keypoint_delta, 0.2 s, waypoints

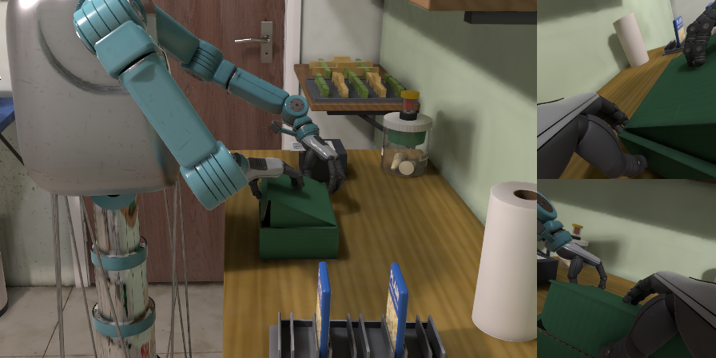R 28 593 1435, 29 81 51, 94 -34 1, 76, tips 17 2 124, 21 88 125, 5 97 125. L 141 639 1559, -6 94 -33, -82 14 56, 43, tips 15 -18 124, 21 -76 125, 4 -75 125. Base. Camera 702, 0 37 93, 100 -1 0

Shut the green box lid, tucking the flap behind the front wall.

R503495500513496498482510498t495505500i500497500m500491500 L499500500504500498496501502t500500500i500504499m500500500 B500500500
